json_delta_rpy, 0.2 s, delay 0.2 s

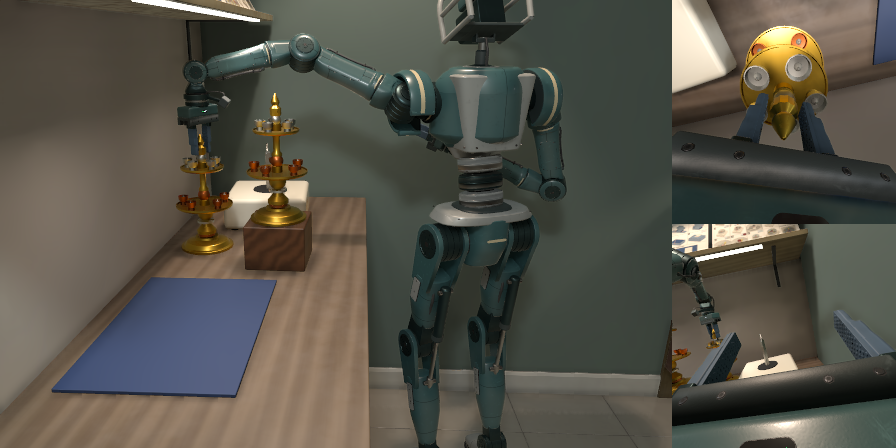R 305 75 306, 46 80 38, 87 -50 1, 110. L 193 777 288, 0 -1 -100, -65 76 -1, 37. Base. Camera -1392 937 577, 90 -32 -31, -33 -94 0

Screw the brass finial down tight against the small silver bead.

{"left": {"rotation": {"roll": 0.0, "pitch": 0.0, "yaw": 0.3}, "grip": 0.15}}
